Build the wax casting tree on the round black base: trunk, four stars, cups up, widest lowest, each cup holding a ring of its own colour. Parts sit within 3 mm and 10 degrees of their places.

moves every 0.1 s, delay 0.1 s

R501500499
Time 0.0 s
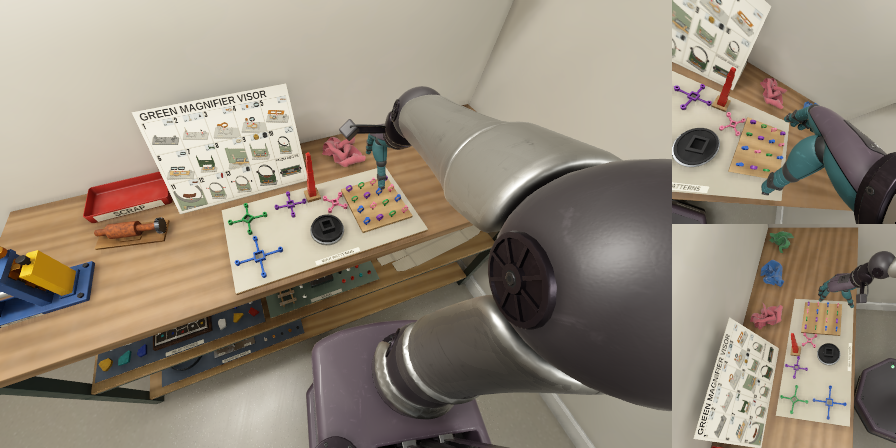C555 R524610374500600500487500599096t515488623i521606624m504606625r487607622l472604602e532525265

B495500504
B482499513
B465498525
B452497535
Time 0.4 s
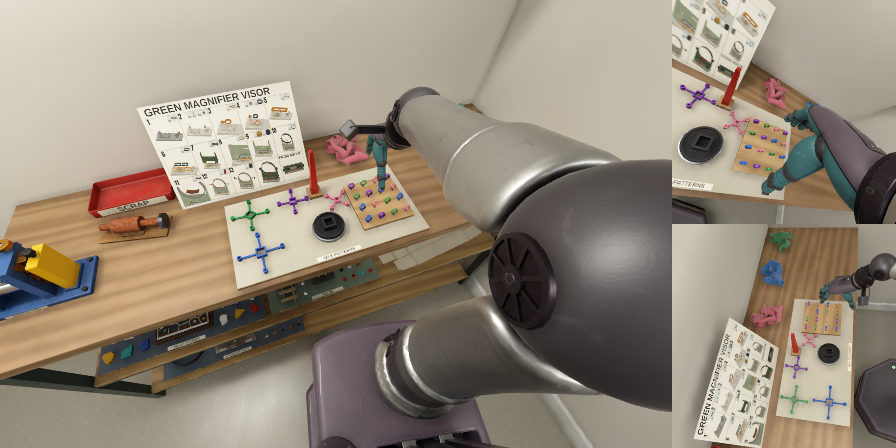C555 R525611373500600499487501599096t515488623i521606624m504606625r487607622l472604602e532525263

B446497540
B447497539
B457498532
B472499521
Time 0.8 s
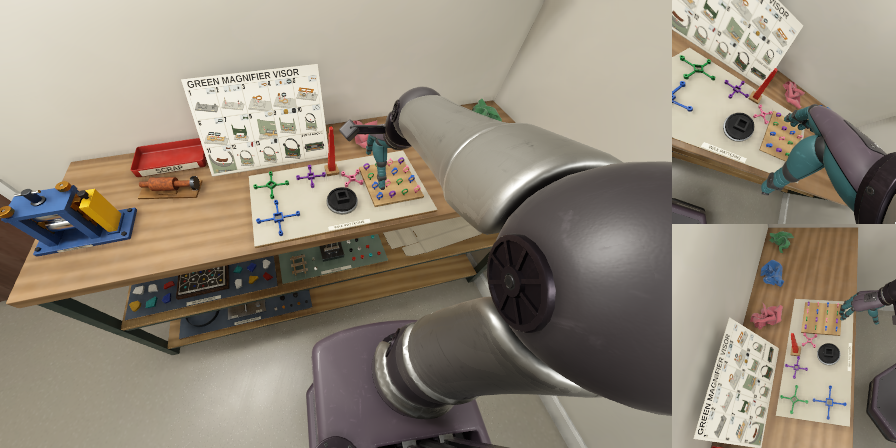C554 R524610374500600500487500599096t515488623i521606624m504606625r487607622l472604602e532525266

hold
R500501504
hold
hold
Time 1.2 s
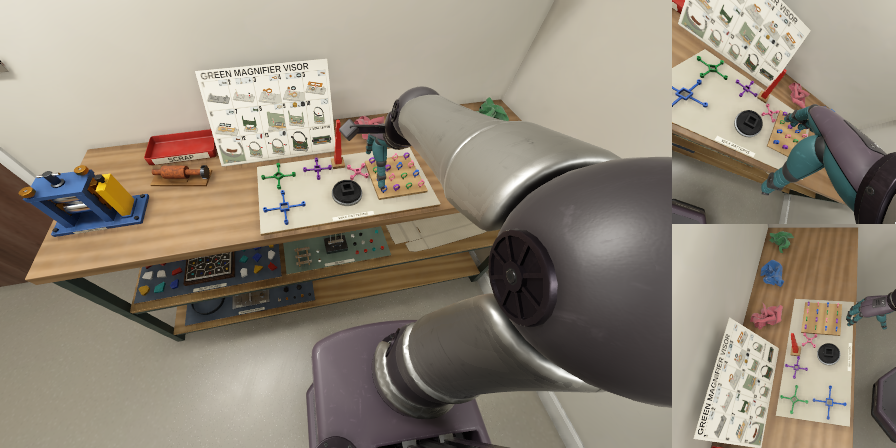C555 R524611374500600500487500599096t515488623i521606624m504606625r487607622l472604602e532525265

hold
hold
hold
hold
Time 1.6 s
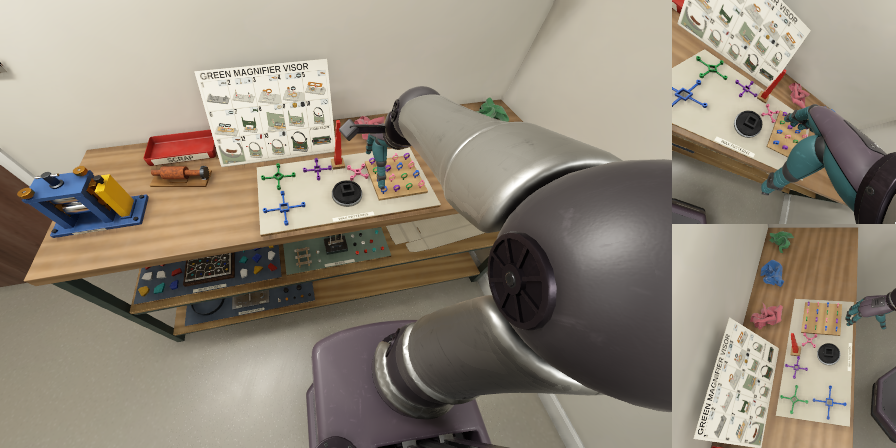C555 R524610374500600500487500599096t515488623i521606624m504606625r487607622l472604602e532525265

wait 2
R499501500499499500500
R496503502499498500500
R493505504497496500500
R490507505497495500500
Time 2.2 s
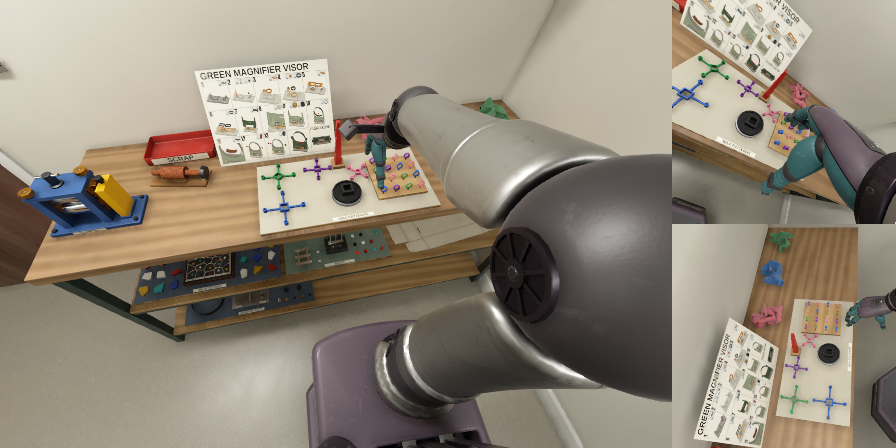C555 R523611375500600498485502599096t515488623i521606624m504606625r487607622l472604602e533525267

R486508506495493500500
R482510507495492500500
R479511509494490500500
R477512511494489500500e522504534
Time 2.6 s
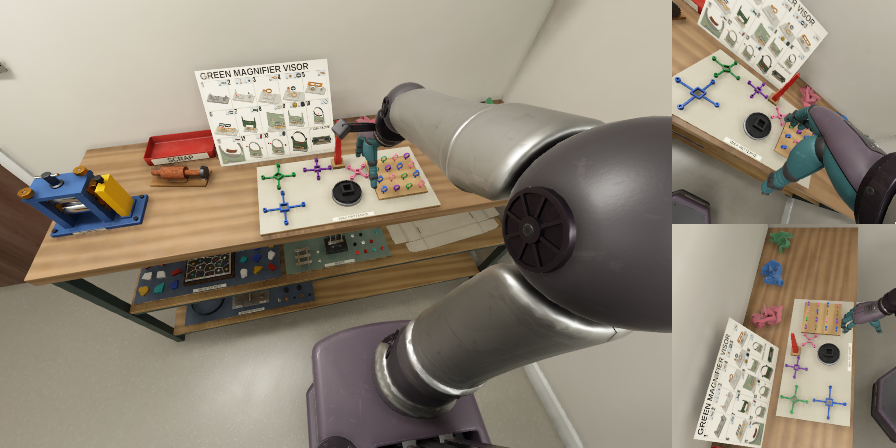C555 R517614377501600493476507597096t515488623i521606624m504606625r487607622l472604602e537526275

R474513512494488501500e526506538
R472512513494488502500e529509540
R470510513494487503500e529512543
R468508514495487504500e531516545
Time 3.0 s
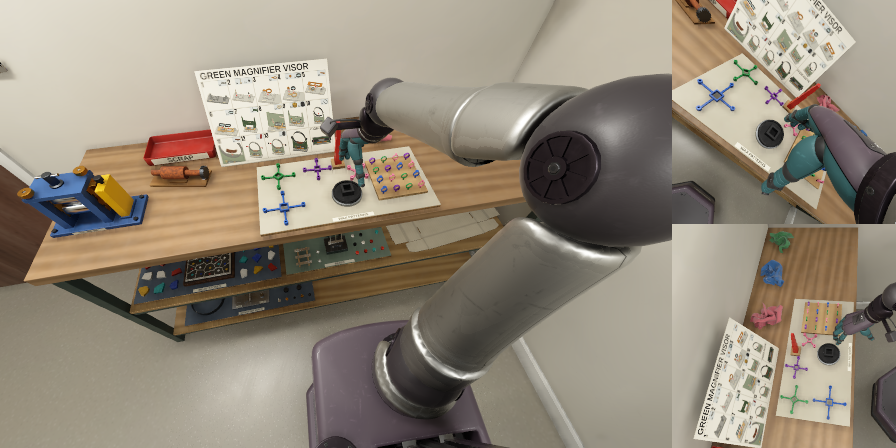C555 R508619381501599485462514592096t515488623i521606624m504606625r487607622l472604602e546528288

R467505515496487505500e533520546
R468503517497488506500e534524547
R470499519498489507500e535529547
R472496521498490509500e535534547
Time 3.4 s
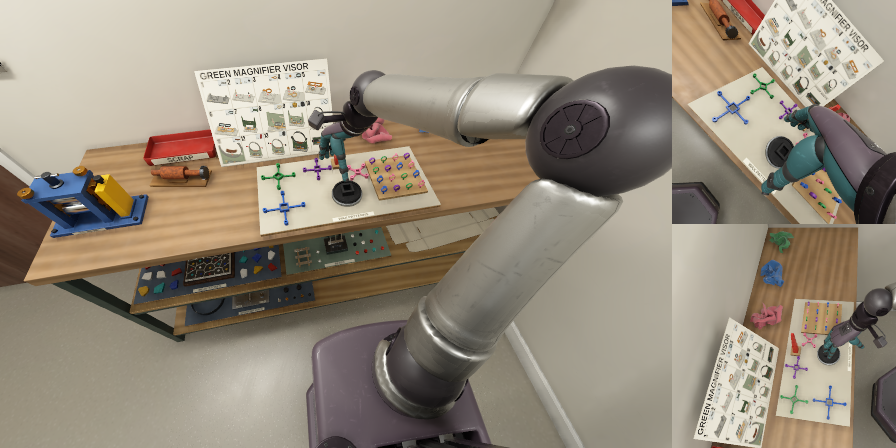C555 R497620387498598480448516584096t515488623i521606624m504606625r487607622l472604602e558536304

R476492523499492510500e536539545
R480489526500494512500e535543543
R486486529501496512500e535547541
R493485532501499513500e534551538
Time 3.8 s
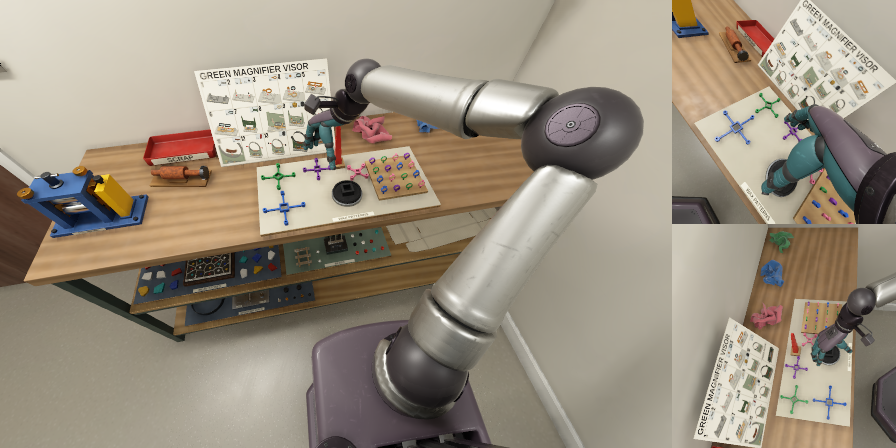C555 R489617395487597479440509579096t515488623i521606624m504606625r487607622l472604602e569549318

R501485534501501514500e532555535
R508486536500504515500e530558530
R516487538500506515500e527559527
R523490539499508514500e524560523
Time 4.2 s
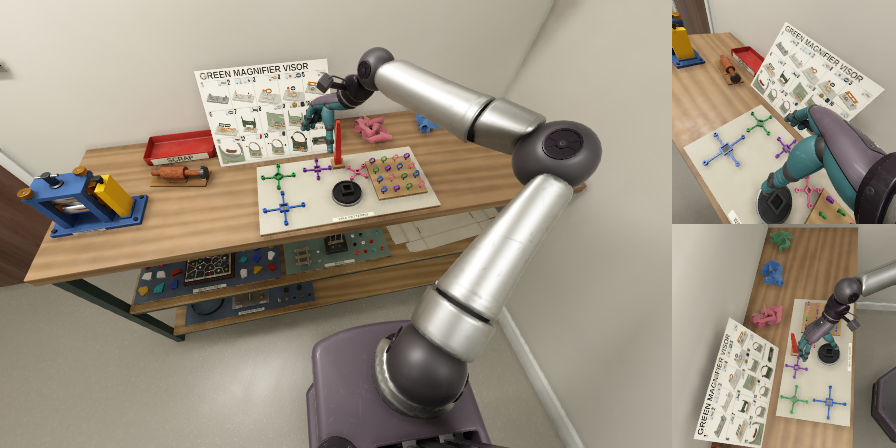C555 R489612408471594480442499581096t515488623i521606624m504606625r487607622l472604602e580568329

R530495539498510514500e521560519
R535500538497512514500e518559515
R540505536496513513500e516558511
R542509534496513512500e513554508
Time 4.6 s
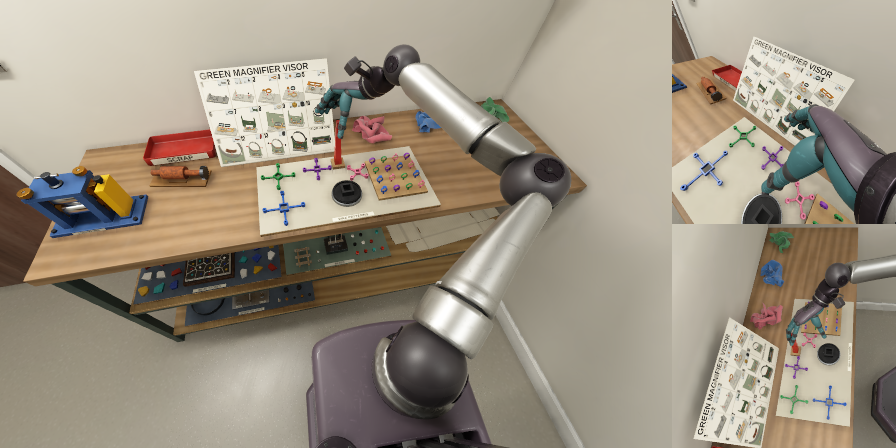C555 R500611421453587482453493588096t515488623i521606624m504606625r487607622l472604602e586588335

R544514531495513511500e510552506
R543518527494512511500e508548503
R542521523494512510500e506546502
R539523519494511509500e505539500
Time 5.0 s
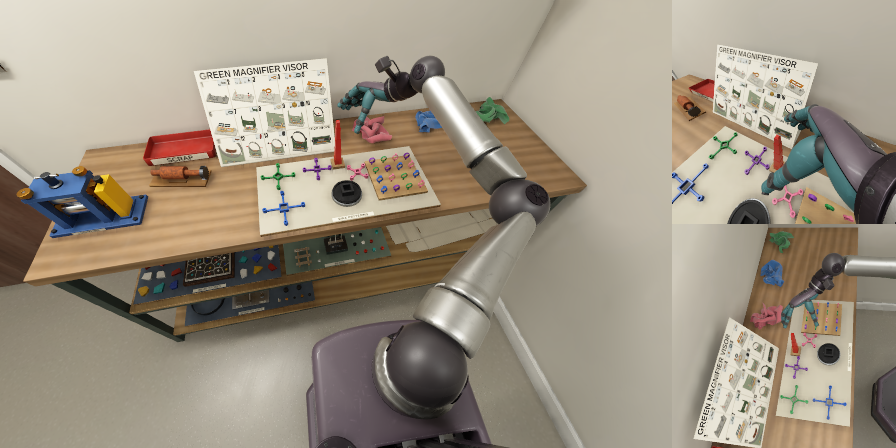C555 R514617431440579485468494594096t515488623i521606624m504606625r487607622l472604602e590605336

R535523515494510507500
R529521512495508506500
R524518509495507505500
R519514506496505504500e498524500
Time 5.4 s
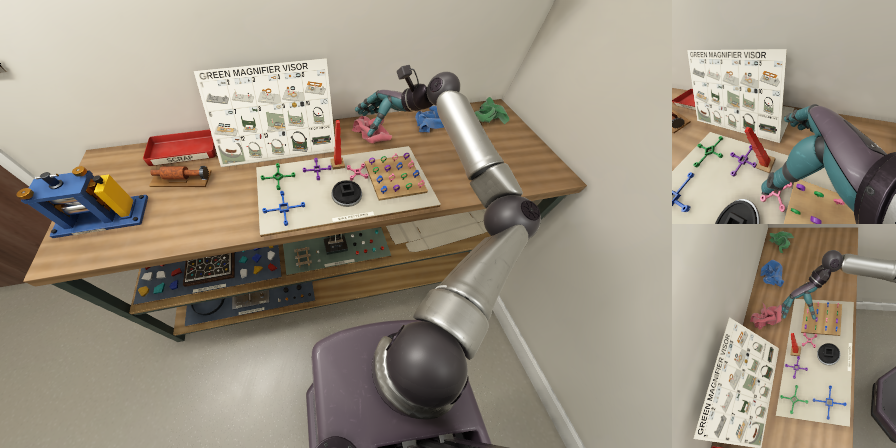C555 R525624437432572486478498598096t515488623i521606624m504606625r487607622l472604602e591613335

R513509503497504502500e496523502
R506506501e496517502
R502502500500501500500
hold
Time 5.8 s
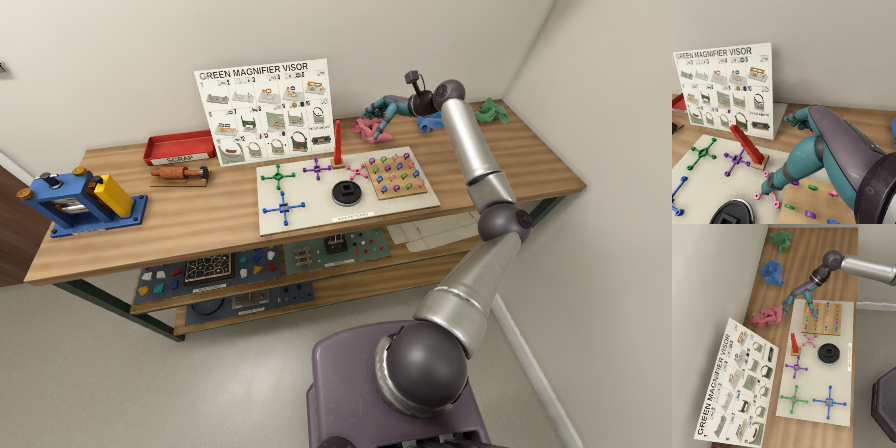C555 R528627438431571487482500598096t515488623i521606624m504606625r487607622l472604602e591619335

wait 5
R499498498
hold
hold
hold
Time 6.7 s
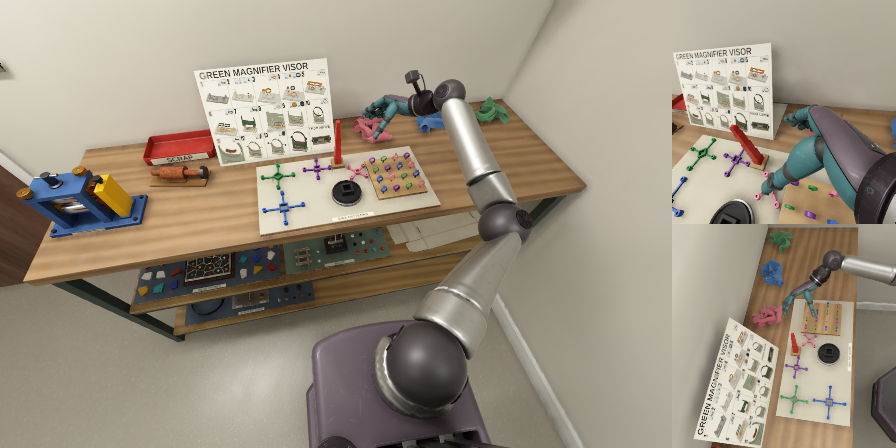C555 R528626438430571487482500598096t515488623i521606624m504606625r487607622l472604602e591619335

hold
Ri499500500m500493500r500499500
Ri497500500m500467494r500480501l501492504
Ri495500500m501445473r501448487l503463506
Ri495500500m502450457r502438457l507439486
Rm502473461r502459447l506448460
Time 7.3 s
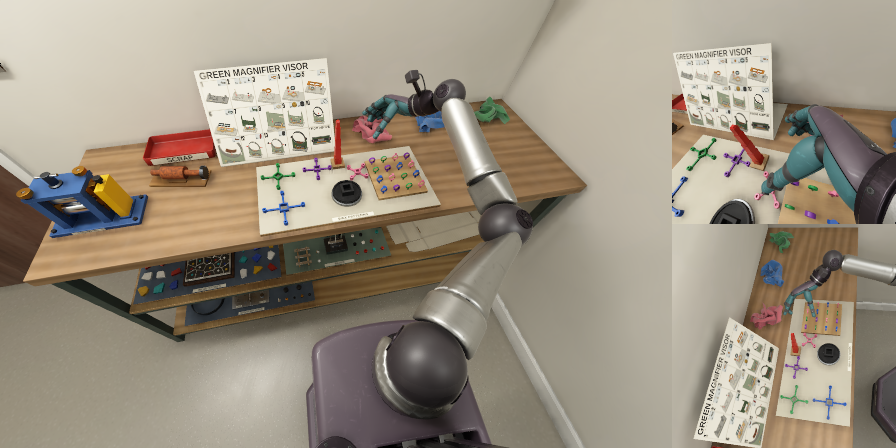C555 R528626438430571487482500598079t515488623i517605624m505559608r488566616l474578609e591619335

Rl504474456
Rm500498493r501499488
Rm500500495r501500498
Rr500500498l501500498
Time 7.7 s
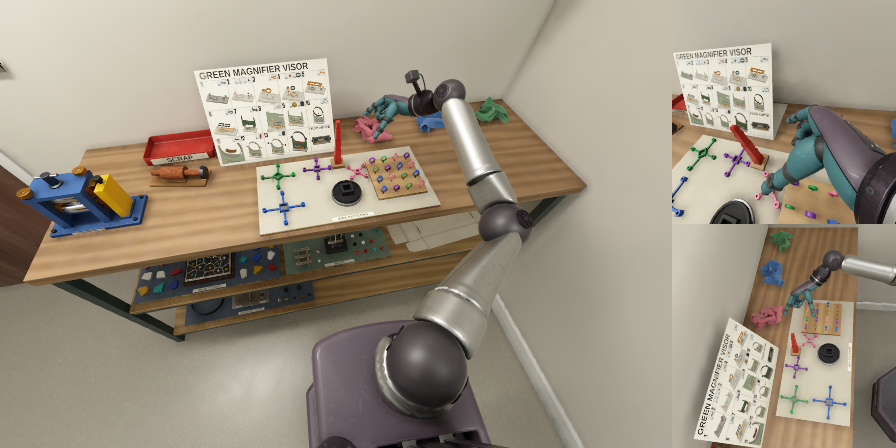C555 R528626438430571487482500598072t515488623i515605624m506543578r490540570l479538564e591619335

Rl501500498
Rt500502501i500496501r500500497l500501497
R494505499t500512502i500483502
R485513499t500512501i500483501
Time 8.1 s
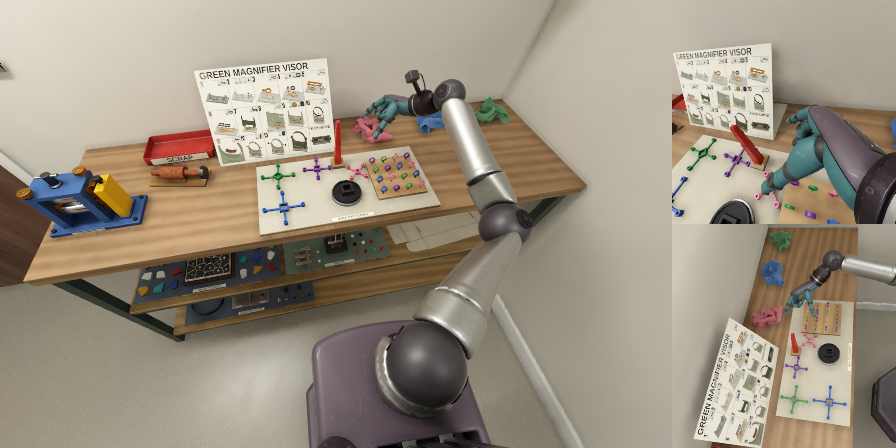C555 R528626438430571487482500598066t515491624i515599625m506544575r490540566l479539560e591619335

R474522499t500513500i500487500
R467528500i500489500
R467528500t500503498i500487500e491516504
R470524499t500504498i500488500e491514505
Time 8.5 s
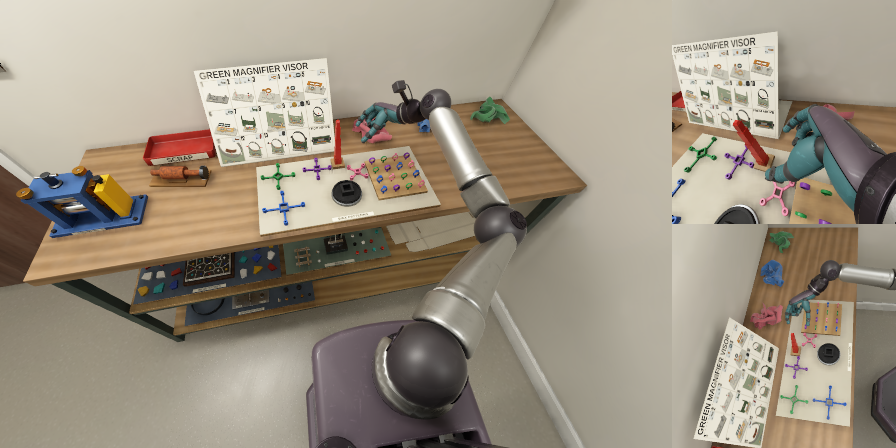C555 R518635438430571487482500598043t515504625i515580625m506544575r490540566l479539560e589623336

R480517499t500511500i500495500e493510504
Rt500513500i500496500e496504503
R497502499t500512500
Rt500502500i500495499l500500499
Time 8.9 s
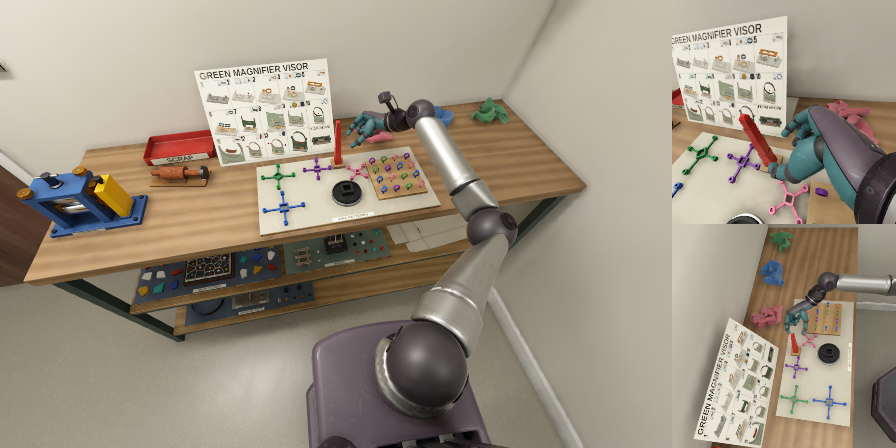C555 R513640438430571487482500598027t515517624i515573625m506544574r490540566l479539560e587626337

Rt500499500i500499500
Rt500501500i500499500
R500503499t500501500i500501500e499504501
R499510499t500505499i500495499e499511501
R499519499t501515498i502486497m500500497r500501498l501501498e499521501
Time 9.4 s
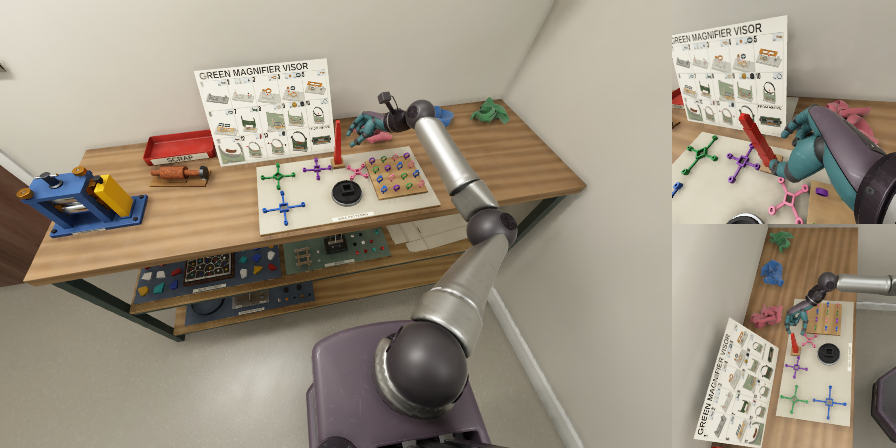C555 R513640438430571487482500598024t515518624i515571625m506544574r490540566l478539559e587626337

R499525499t500502500i500500501m500500499r500501500l501500500e499527501
R500526499t499499501i499506501m500500501l500500501e499528501
R500522499t499495501e499524501
R500513499m500500501
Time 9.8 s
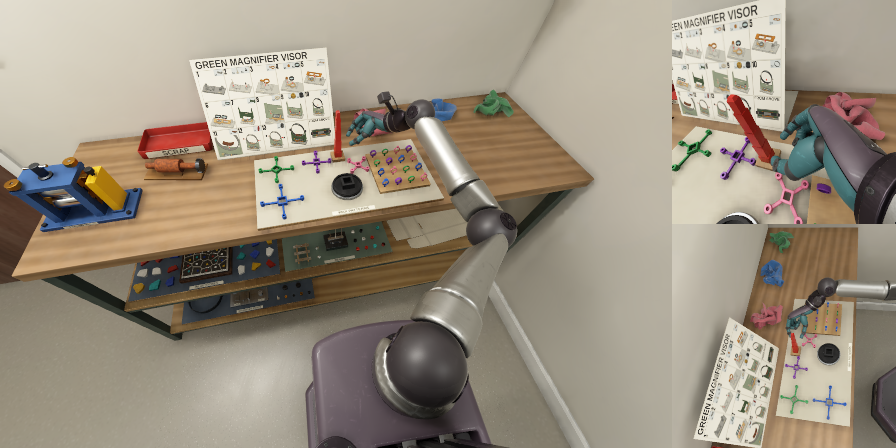C555 R513639438430571487482500598020t515522624i515571625m506544574r490541566l479539559e587625337

hold
hold
hold
hold
hold
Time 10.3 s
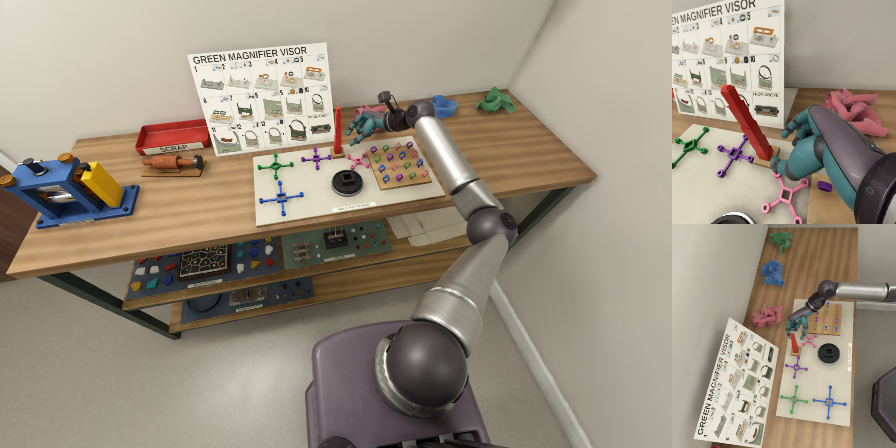C555 R513639438430571487482500598021t515522624i515572625m506544574r490541566l478539560e587625337

R493502498
R486503496
R480505495500499500500
R478505495
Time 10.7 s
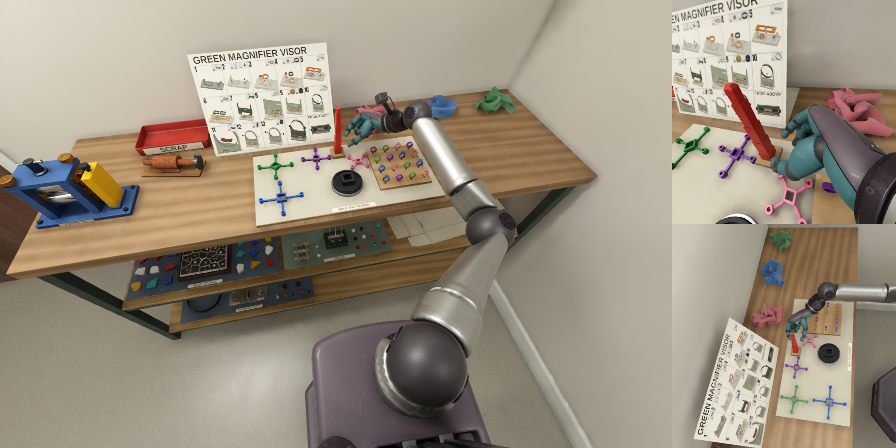C555 R510640437431571487481500598021t515522624i515572625m506544574r490541566l478539560e587626338

R479505496
R482504496e493504505
R488503497
hold
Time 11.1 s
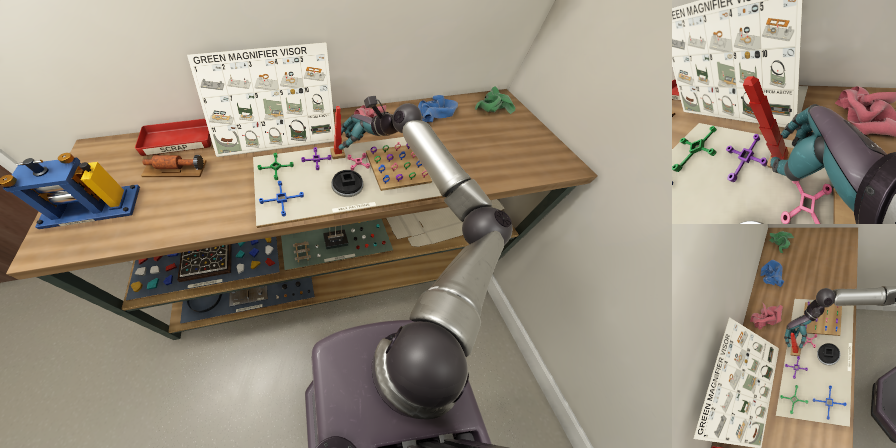C555 R503642436431571486481500598021t515522624i515572625m506544574r490541566l478539560e585627339

hold
Rt500505500i500496500
hold
Rt500505500i500496500
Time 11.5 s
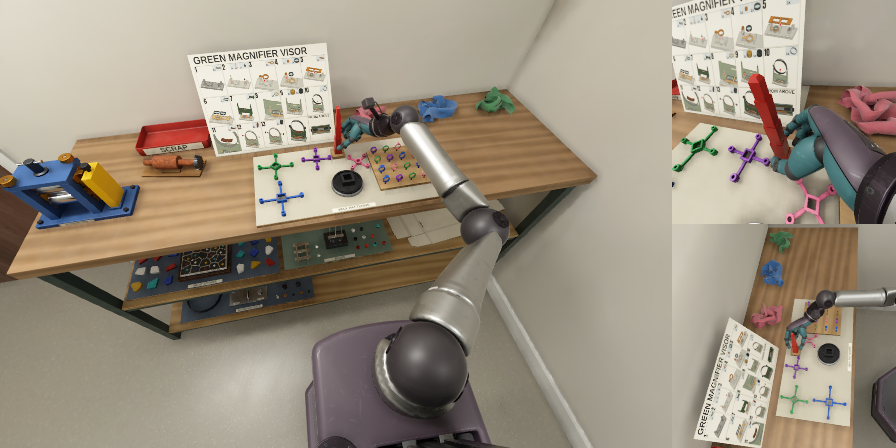C555 R503643436431571486481500598017t515525624i515570625m506544574r490541566l478539560e585627339

Rt500504500i500496500
Rt500504500i500496500
Rt500504500i500496500
Rt500504500i500496500
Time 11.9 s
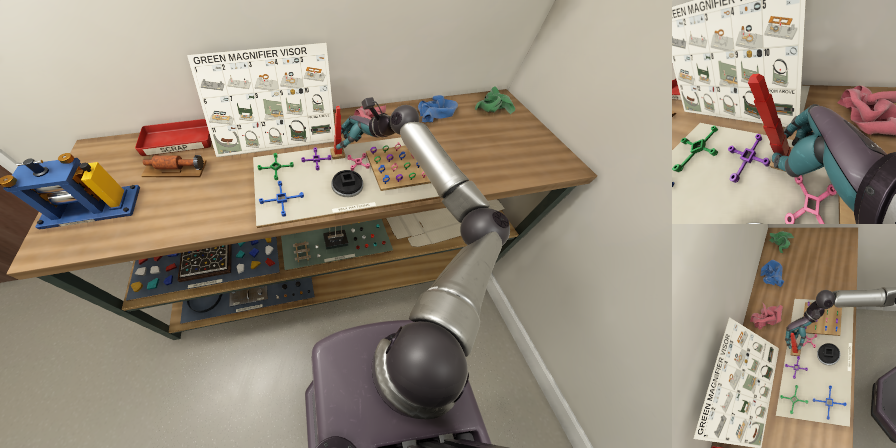C555 R503643436431571486481500598010t515530624i515565625m506544574r490541566l478539560e585627339

Rt500504500i500496500
Rt500499500i500495500
Rt500503499i500496499
Rt500511497i501491497m500500497r500500498l501500498
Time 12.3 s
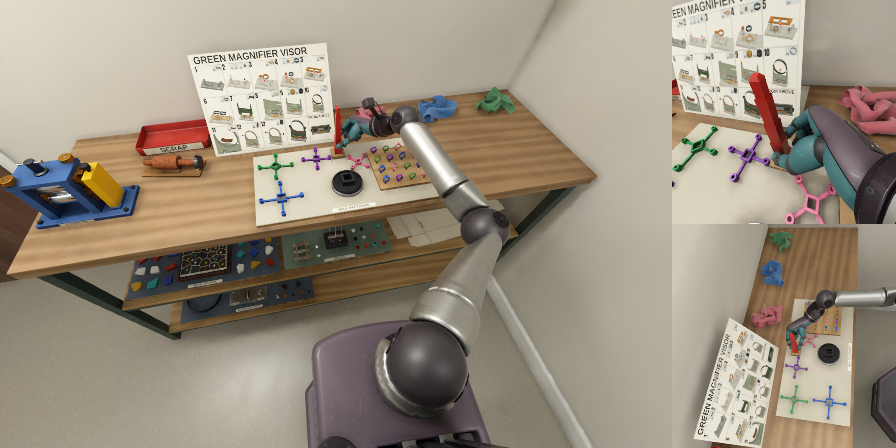C555 R503643436431571486481500598008t515530625i515562626m506544574r490541566l478539560e585627339

Rt501518494i502486495r500500497
R500497499t502518494i503486495m500500497l501500497
R500490499t502518494i503484494m500500497r500500497
R500481497m500500497r500500497l501500497
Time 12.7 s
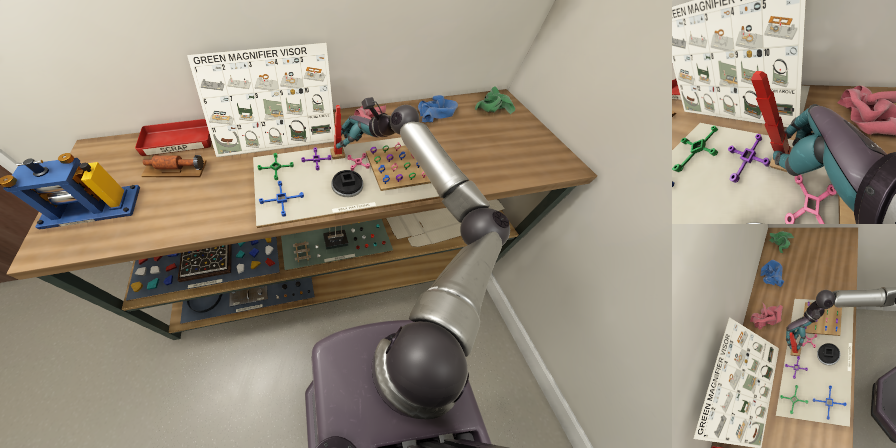C555 R503642436431571486481500598005t515532624i516562625m506544571r490540563l479539557e585627339

R501474491500500499500m500500497
R503473482499500498500m500500497r500500497l500500498
R505478467498501496500m500500497l500500498e521486485
R508484454497502495500m500500497r499500497l500500498e529487477
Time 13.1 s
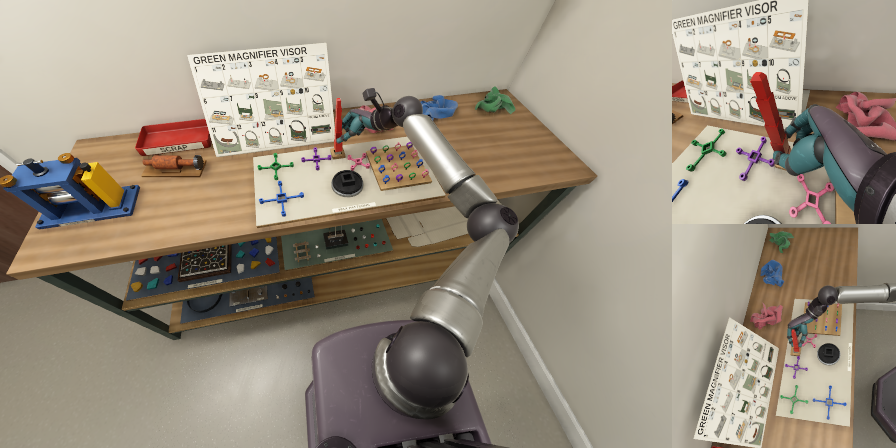C555 R504634431432572486481501598005t515532624i516562625m506544567r491540559l479539554e589621337

R509489445496503495500e534487470
R510491442496503494500m500500497r500501498l500501499e533484469
R509492443496502494500e530484469
R508493447497502495500e525484472
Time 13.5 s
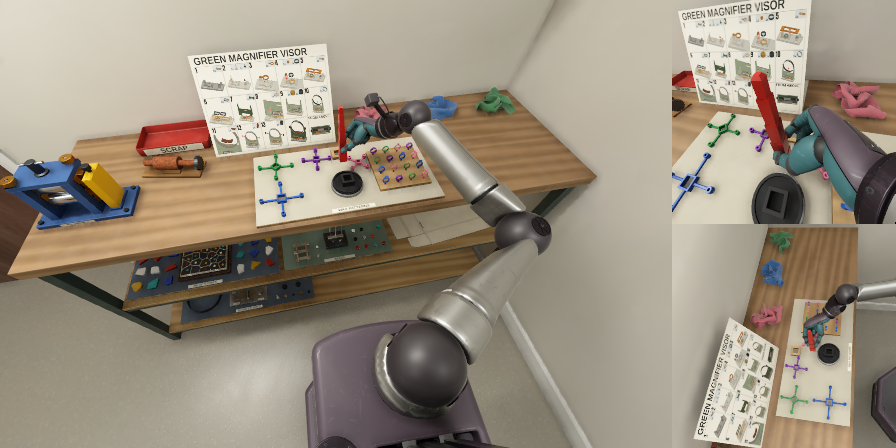C555 R507631413436576485485507599006t515532624i516562625m506544563r490541557l479540552e600616327

R506498459497501496500m500501499r499501499l500501499e519489478
R504503473e512495485
R502504486e506500493
Rt502517495r500502499l500501499e501502498
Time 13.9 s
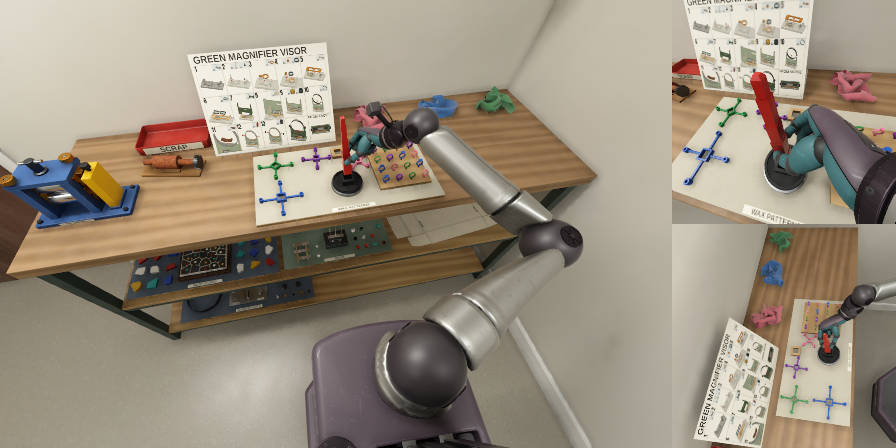C555 R509631402439577484487510599006t515532624i516562625m506545562r490542556l478541551e605613320

hold
hold
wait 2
R500501499
R500502499500499499500
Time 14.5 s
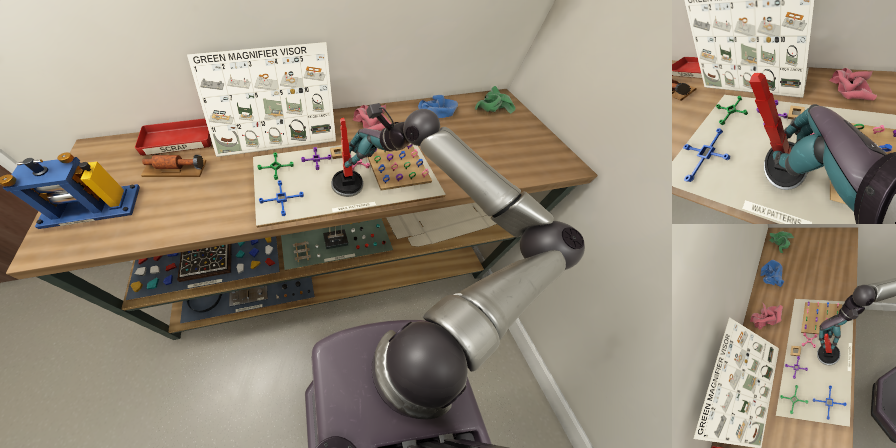C555 R509631401439577484486510599006t515532624i516562625m506545562r490543556l478542550e605613320

R500504498500498499500
R499503498
R499503498
R499503499501499500500
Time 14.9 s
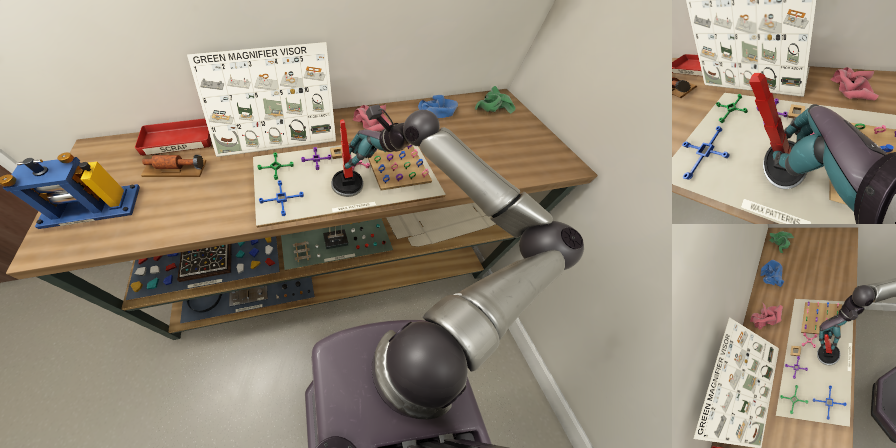C555 R509632401440578483485510598006t515532624i516562625m506545562r490543556l478542550e605614320

hold
R499502500
R498500500
R498500500
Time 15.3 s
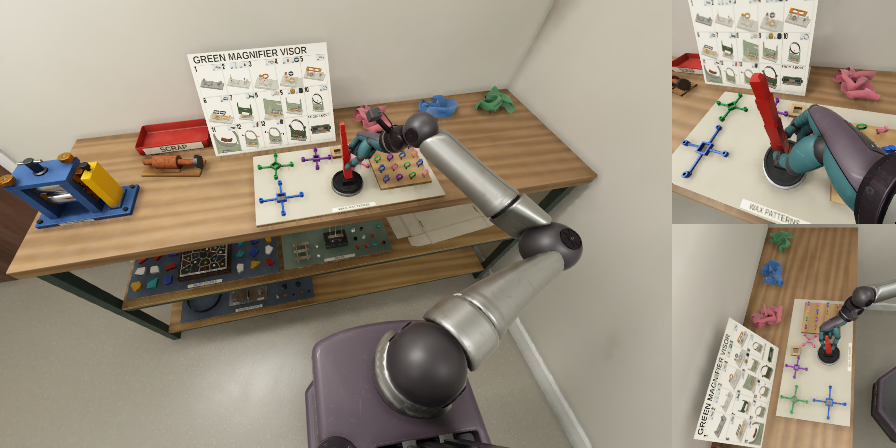C555 R509633401440578483484509598006t515532624i516562625m506545562r490543556l478542550e605614320

hold
R500500499501500501500t503517494
R501501498502500503500
R502502497503500504500
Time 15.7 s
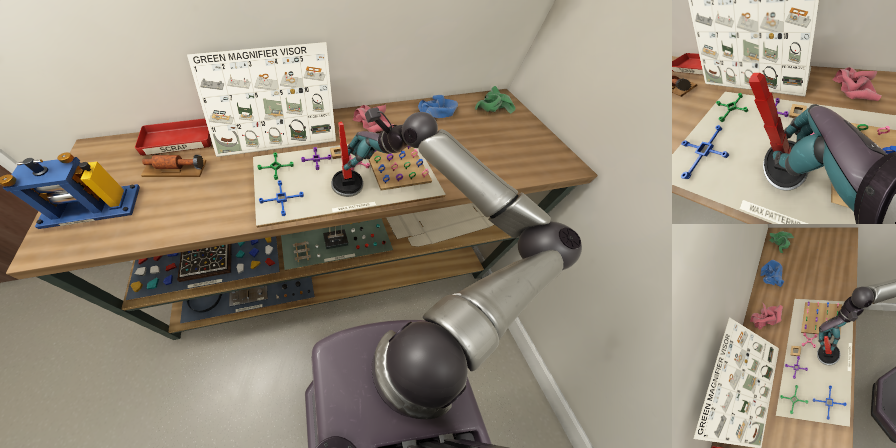C555 R508633402439578483484509598006t516532624i516562625m506545562r490543556l478542550e605615320

R503503497504500505500
R504504497504500506500
R504506496504500507500
R504506496504500507500e504526488
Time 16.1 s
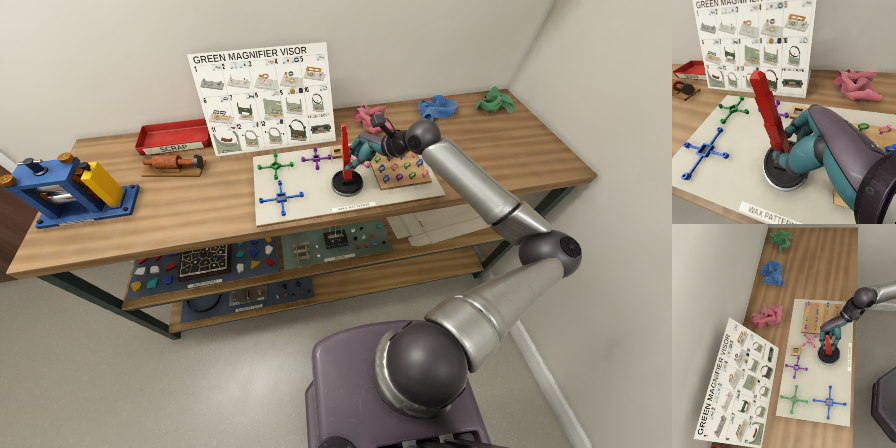C555 R509634401435575487484504599006t516533624i516562625m506545562r490543556l478542550e607621317

R503506497503500505500
R501505498
R500505499
R500505499
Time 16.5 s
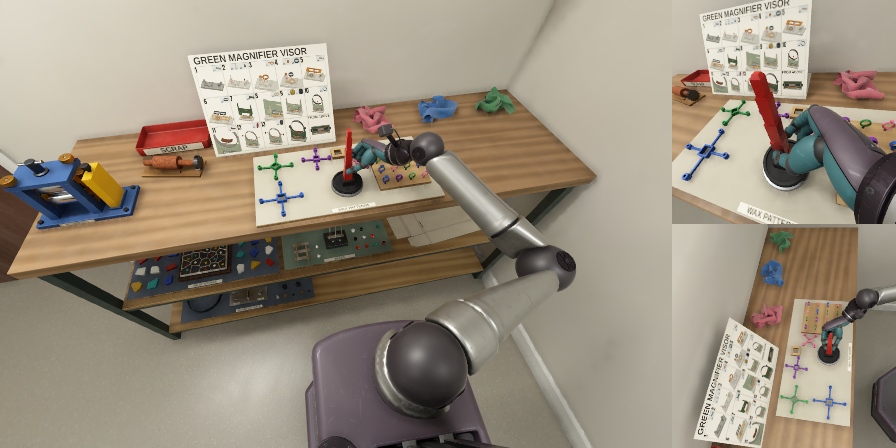C555 R510637400431571489484500599006t516533624i516562625m506545562r490543556l478542550e608627314

R500504499
R500504499
hold
hold
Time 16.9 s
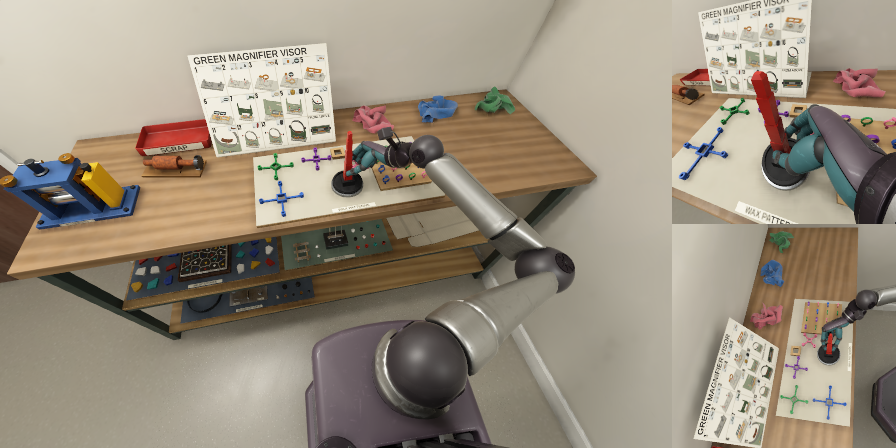C555 R510639401431571489484500599006t516533624i516562625m506545562r490543556l478542550e608628314

hold
Rt502514496i502486496
Rt501506498i501494498
Rt500499500i500501500
Rt500497500i500503500
Rt500496500i500504500
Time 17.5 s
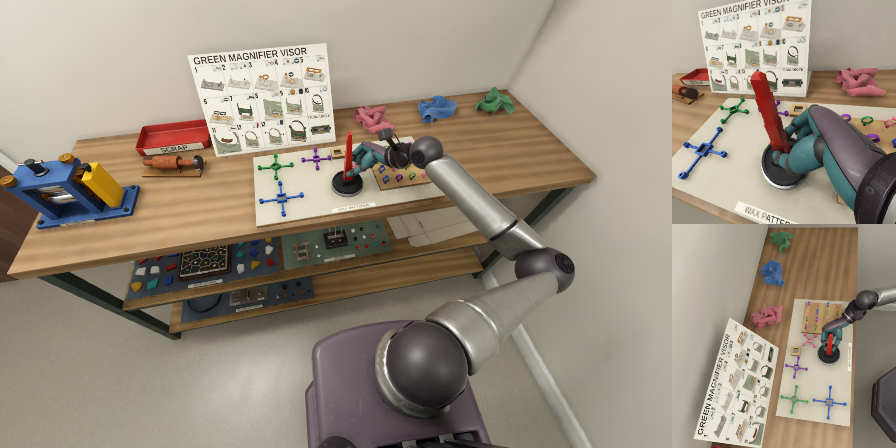C555 R510639401431571489484500599008t516531624i516564625m506545562r490543556l478542550e608628314

Rt500490500i500509500m500499504r500498504l500499503
Ri499507500m500498507
Rt499494500m500498508r500498507l501498506
Rm500500506r500500504l501499503
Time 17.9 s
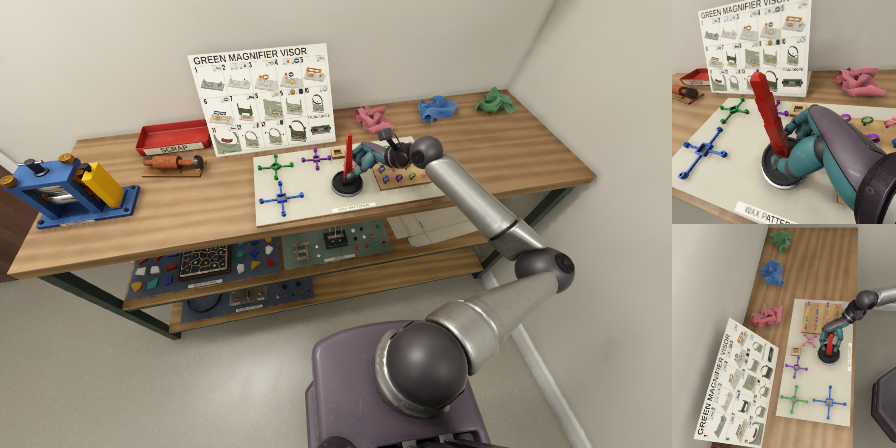C555 R510639401431571489484500599020t516522624i516572625m506543568r490541559l478541553e608628314

Rm500501505r500500504l501498503
R500499499l501499503
R507496500r500500502
R515491501r500500502l500500502
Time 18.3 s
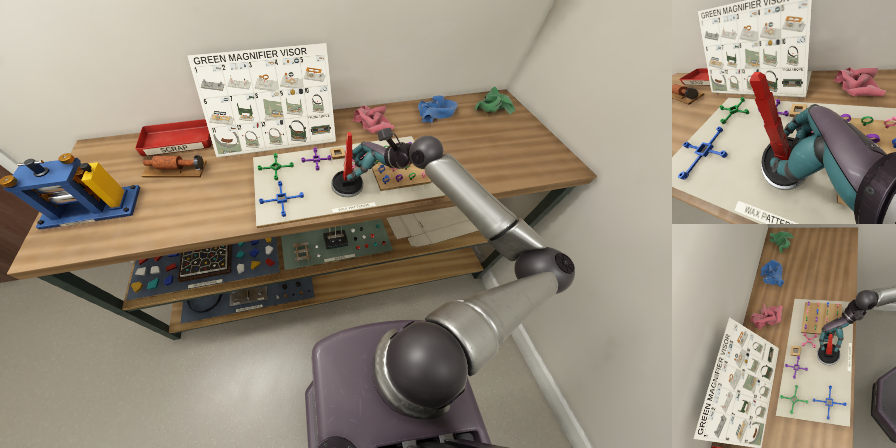C555 R510639401431571489483500599022t515521624i515572625m507544574r490541564l479539558e608628314

R519481502
R516470501r500499501e502488500
R509457501e501479504
R502448499i500501500e498473509
